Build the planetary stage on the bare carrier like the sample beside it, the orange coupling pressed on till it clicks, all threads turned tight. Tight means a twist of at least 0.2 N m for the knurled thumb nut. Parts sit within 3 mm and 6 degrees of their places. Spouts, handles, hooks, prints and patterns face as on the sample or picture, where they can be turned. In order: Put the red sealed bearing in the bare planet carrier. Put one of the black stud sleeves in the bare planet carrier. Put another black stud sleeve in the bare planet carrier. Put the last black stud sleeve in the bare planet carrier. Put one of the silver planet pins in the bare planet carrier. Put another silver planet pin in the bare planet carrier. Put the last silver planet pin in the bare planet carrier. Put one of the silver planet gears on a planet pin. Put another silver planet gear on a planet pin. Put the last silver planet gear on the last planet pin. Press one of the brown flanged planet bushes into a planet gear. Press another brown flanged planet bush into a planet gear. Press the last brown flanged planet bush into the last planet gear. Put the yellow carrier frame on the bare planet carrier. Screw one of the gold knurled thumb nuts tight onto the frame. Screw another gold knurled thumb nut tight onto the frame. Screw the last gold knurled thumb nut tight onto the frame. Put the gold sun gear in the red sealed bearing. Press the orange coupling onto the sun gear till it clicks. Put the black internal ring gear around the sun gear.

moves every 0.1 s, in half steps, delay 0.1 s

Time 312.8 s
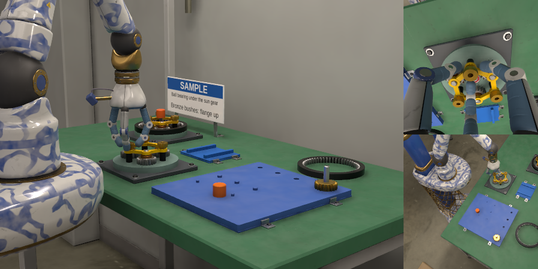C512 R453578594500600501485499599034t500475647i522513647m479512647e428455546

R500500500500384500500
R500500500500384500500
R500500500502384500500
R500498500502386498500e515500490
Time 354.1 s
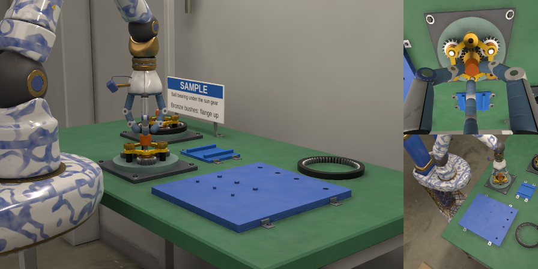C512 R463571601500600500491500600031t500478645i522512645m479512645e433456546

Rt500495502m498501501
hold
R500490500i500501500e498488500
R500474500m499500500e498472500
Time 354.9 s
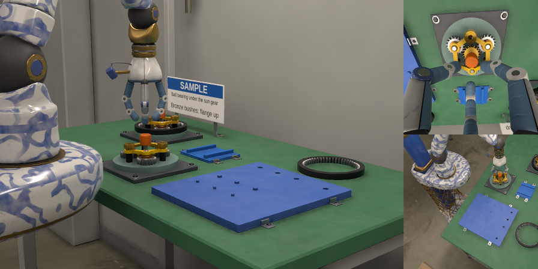C512 R463562601500600500491500600037t500474646i523513646m477513646e433449545

R500484498e502478502
hold
R500500500
hold
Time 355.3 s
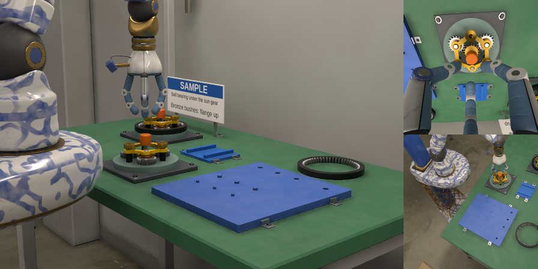C512 R463559600500600500491500600037t500474646i523513646m477513646e433444546

hold
hold
B505498500
B515495500
B525491500
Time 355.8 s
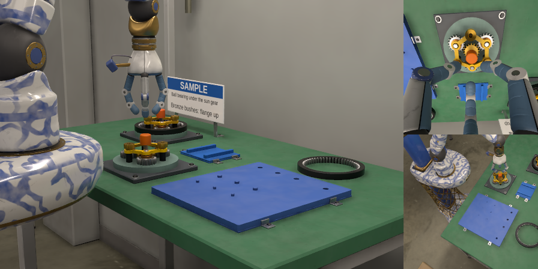C512 R464559601500600500491500600037t500474646i523513646m477513646e434444546

R504502501500500500500 B533488500
B537487500
B538487499
B536487499
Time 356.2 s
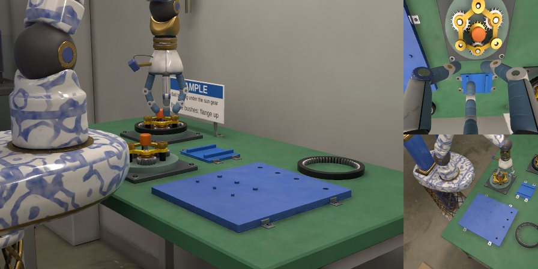C512 R478559606500600500491500600037t500474646i523513646m477513646e446444550

B530489500
B521493500
B510497500
hold
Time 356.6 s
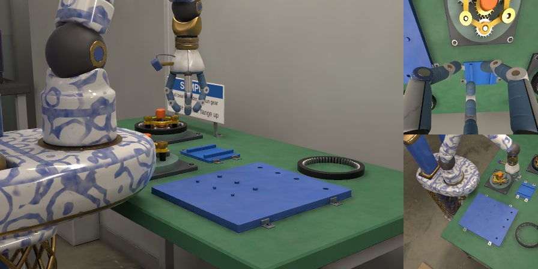C512 R489559610500600500491500600037t500474646i523513646m477513646e459444555

hold
hold
hold
hold
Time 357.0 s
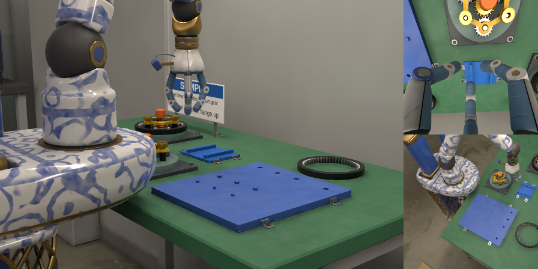C512 R489559610500600500491500600037t500474646i523513646m477513646e459444555

R500498500
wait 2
Rt500499500i501500500
Rt500491503i508504503m492505503
Rt500465504i530517504m470517504
Rt500438493i554531494m446531494
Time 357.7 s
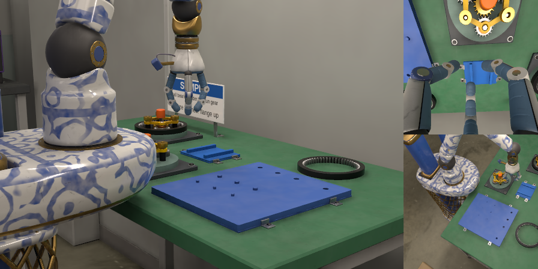C512 R489559610500600500491500600049t500467649i528516648m472516648e459444555

Rt500438483i560535481m440535481
Rt500454478i544526478m456526478
hold
Rt500492494
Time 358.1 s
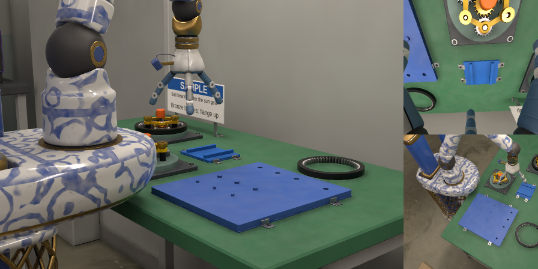C512 R489559610500600500491500600142t500399634i591553633m409553633e459444555

Rt500495494
Rm499500499
R502500500t500501500i499499501m501499501
R523502495t500505504i495497503m505497503
